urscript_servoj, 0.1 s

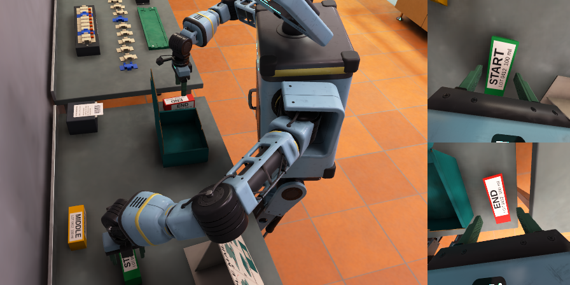R joints 76 64 -87 115 74 -78 30, 369 -317 912, -1 1 -100, 38 -92 -1, 75. L joints 95 59 -120 84 92 -57 -45, 445 444 853, 0 0 -100, -94 -35 0, 69. Torso joints 514. Base. Camera 235 967 1876, -1 -71 -71, -100 -4 6
servoj([1.3219, 1.1219, -1.5254, 2.0140, 1.2887, -1.3654, 0.5245]) # right
rq_move(82) # right
servoj([1.6575, 1.0318, -2.1002, 1.4660, 1.6009, -0.9945, -0.7807]) # left
rq_move(94) # left
set_torso([0.514])
set_base([0.000, 0.000, 0.0000])

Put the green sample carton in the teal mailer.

servoj([1.3220, 1.1227, -1.5253, 2.0148, 1.2886, -1.3650, 0.5245]) # right
servoj([1.6133, 1.0112, -2.0969, 1.4351, 1.5964, -0.9590, -0.7820]) # left
rq_move(101) # left
set_base([0.000, 0.000, 0.0001])
